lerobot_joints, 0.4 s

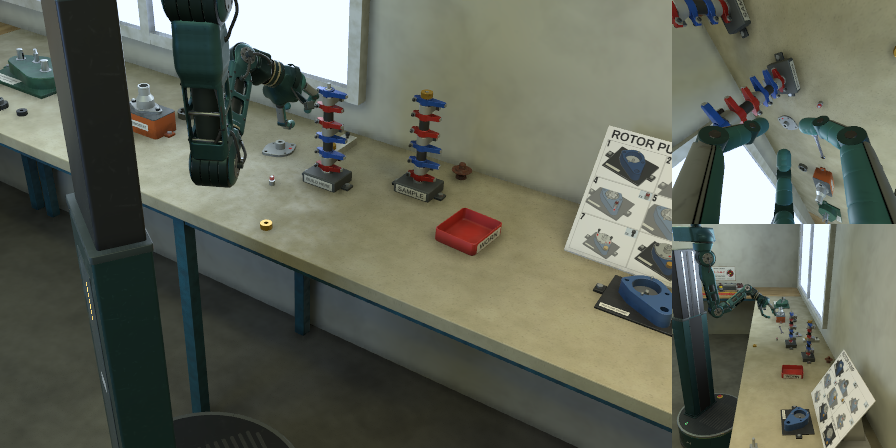R joints -58 1 123 -46 -78 -104, 382 303 252, 40 40 -82, -90 34 -28, 41, tips 0 -29 153, 25 15 152, -25 14 153. Torso joints 813. Base. Camera -299 -1302 1037, 38 76 -53, 90 -43 2
{"j1.pos": -58.0, "j2.pos": 0.6, "j3.pos": 123.0, "j4.pos": -45.9, "j5.pos": -78.0, "j6.pos": -103.9, "grip.pos": 28, "thumb_x.pos": 0.0, "thumb_y.pos": -29.4, "thumb_z.pos": 152.9, "index_x.pos": 25.1, "index_y.pos": 14.5, "index_z.pos": 152.3, "middle_x.pos": -24.8, "middle_y.pos": 14.3, "middle_z.pos": 152.5, "t1.pos": 812.9, "forward.pos": 0.0, "left.pos": 0.0, "turn_left.pos": 0.0}

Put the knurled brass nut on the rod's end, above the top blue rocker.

{"j1.pos": -62.0, "j2.pos": -9.4, "j3.pos": 118.9, "j4.pos": -45.6, "j5.pos": -75.1, "j6.pos": -100.5, "grip.pos": 28, "thumb_x.pos": 0.0, "thumb_y.pos": -29.7, "thumb_z.pos": 152.7, "index_x.pos": 25.3, "index_y.pos": 15.0, "index_z.pos": 152.4, "middle_x.pos": -25.0, "middle_y.pos": 14.8, "middle_z.pos": 152.6, "t1.pos": 812.9, "forward.pos": 0.0, "left.pos": 0.0, "turn_left.pos": 0.0}
